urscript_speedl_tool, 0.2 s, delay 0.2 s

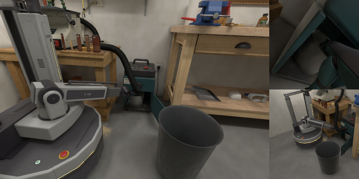R -14 686 1119, 10 98 15, 36 -17 92, 93, tips 14 -37 105, 21 131 99, 4 132 103, -13 133 99, -32 123 78. Camera 842, 2 45 89, 100 -4 0

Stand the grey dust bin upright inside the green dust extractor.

speedl(in_tool([0.001, -0.151, -0.106, 0.02, 0.01, -0.12]), a=5)
rq_move(0)
set_thumb([0.000, 0.000, 0.000])
set_index([0.000, 0.000, 0.000])
set_middle([0.000, 0.000, 0.000])
set_ring([0.000, 0.000, 0.000])
set_little([0.000, 0.000, 0.000])
